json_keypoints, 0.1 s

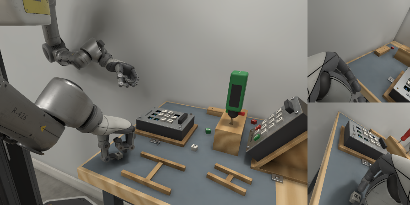R 344 -261 891, 8 5 -100, 86 50 9, 11, tips 17 32 122, 18 70 123, 7 47 72, -11 44 64. L 395 80 980, 21 -69 -69, -92 -38 9, 3, tips 17 -36 122, 18 -65 124, 7 -47 81, -11 -44 71. Base. Camera 361 -742 1230, 15 92 -36, 99 -16 1
{"right": {"points": [334.9, -266.9, 1010.2, 331.2, -269.1, 889.3, 357.6, -253.7, 892.1], "thumb": [16.6, 31.6, 122.0], "index": [18.0, 70.2, 122.6], "middle": [7.2, 46.8, 72.2], "ring": [-10.6, 44.1, 63.9]}, "left": {"points": [369.3, 163.7, 1062.9, 384.4, 76.1, 981.4, 405.9, 84.9, 979.3], "thumb": [17.4, -36.5, 122.0], "index": [18.5, -64.7, 123.7], "middle": [6.9, -47.3, 80.5], "ring": [-10.7, -43.5, 71.3]}, "base": [0.0, 0.0, 0.000]}

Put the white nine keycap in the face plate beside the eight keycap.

{"right": {"points": [334.9, -267.3, 1016.8, 331.0, -269.6, 895.9, 357.8, -254.0, 898.7], "thumb": [16.3, 31.2, 122.0], "index": [18.1, 70.1, 123.6], "middle": [7.2, 46.8, 78.9], "ring": [-10.6, 43.2, 68.7]}, "left": {"points": [369.1, 163.9, 1062.8, 384.1, 76.1, 981.5, 405.8, 85.0, 979.3], "thumb": [17.1, -36.0, 121.8], "index": [18.5, -64.6, 123.4], "middle": [6.8, -47.2, 80.6], "ring": [-10.4, -43.5, 71.9]}, "base": [0.0, -0.1, 0.000]}
